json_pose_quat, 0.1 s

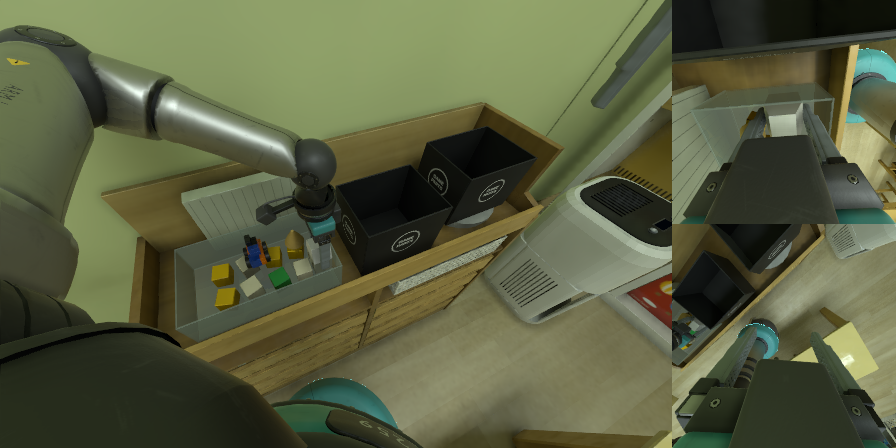R 450 -191 384, 0 0 -100, 0 -100 0, 80. L 325 162 64, 1 1 -100, -71 -71 -1, 51. Camera 81 28 502, 58 23 -78, 37 -93 0
{"right": {"position": [0.450, -0.191, 0.384], "rotation": [0.001, -1.000, 0.000, -0.001], "gripper": 0.080}, "left": {"position": [0.325, 0.162, 0.064], "rotation": [0.005, -0.924, 0.382, -0.002], "gripper": 0.051}}

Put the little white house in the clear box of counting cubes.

{"right": {"position": [0.450, -0.191, 0.383]}, "left": {"position": [0.325, 0.162, 0.048], "rotation": [0.004, -0.924, 0.382, -0.004], "gripper": 0.041}}
